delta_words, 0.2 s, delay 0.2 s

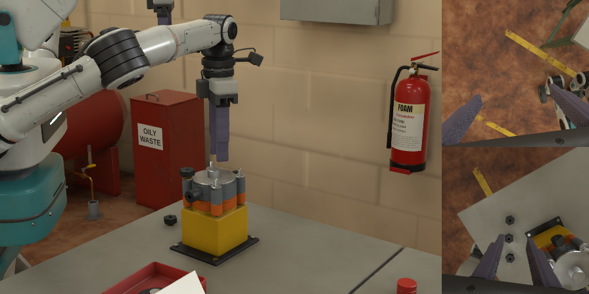R -10 418 1298, -1 100 -1, 25 0 -97, 42. L -153 277 1742, 0 100 0, 1 0 -100, 128. Camera 572, 0 30 95, 100 2 0

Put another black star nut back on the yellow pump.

R right 9 down 80 away 20 tipaway 1 ccw 44 L right 0 tipaway 0
